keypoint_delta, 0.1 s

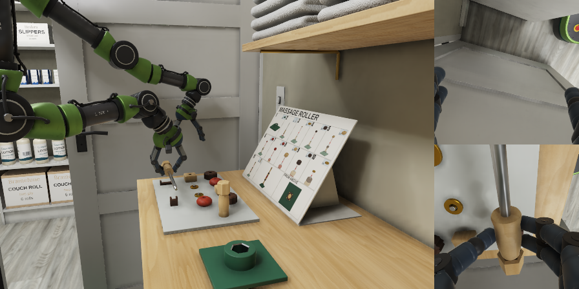R -160 294 964, -7 96 28, -97 1 -26, 23, tips 0 -19 145, 12 20 147, -12 21 147. L -136 271 1325, 0 100 0, -89 0 -46, 126, tips 0 75 145, 12 -74 147, -12 -74 147. Base. Camera 378, 0 22 98, 100 1 0

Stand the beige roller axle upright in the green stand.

R507465475500508462528509469t500510497i500493497m500492498 L500500500500500500500500500 B500500500
